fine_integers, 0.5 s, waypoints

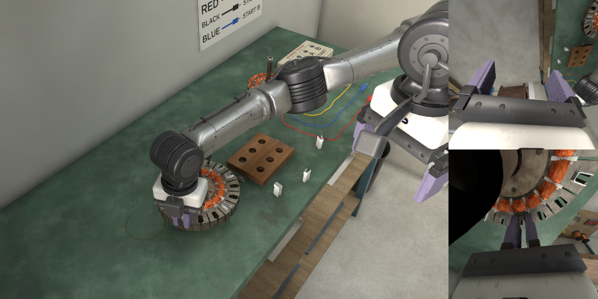R 722 -267 88, 0 0 -100, -69 73 0, 12. L 531 11 380, 0 0 -100, 0 -100 0, 94. Base. Camera 912 208 746, -38 -63 -68, -85 52 0
72164,-26667,8751,11643,-29165,10,1168,53083,1061,37951,31413,10,3,9400,0,0,0

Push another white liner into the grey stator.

72163,-26676,8675,11637,-29168,11,2668,53086,1070,38027,31405,13,4,9400,-2,-5,1
